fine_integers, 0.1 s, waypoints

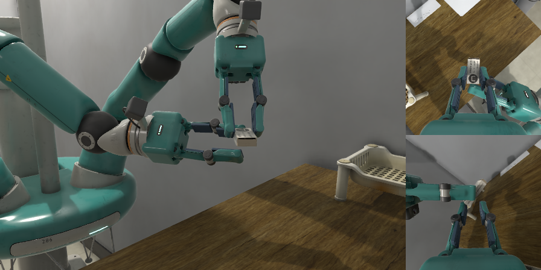R 681 108 123, 84 54 0, 36 -55 -75, 26. L 703 104 156, 46 -34 -82, -60 -80 0, 26. Camera 1030 -233 260, -75 61 -25, 63 78 0
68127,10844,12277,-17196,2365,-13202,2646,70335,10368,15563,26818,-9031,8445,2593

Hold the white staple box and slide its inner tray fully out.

65721,9173,13227,-16876,2892,-11661,2647,70338,10440,15573,26858,-9058,8368,2217
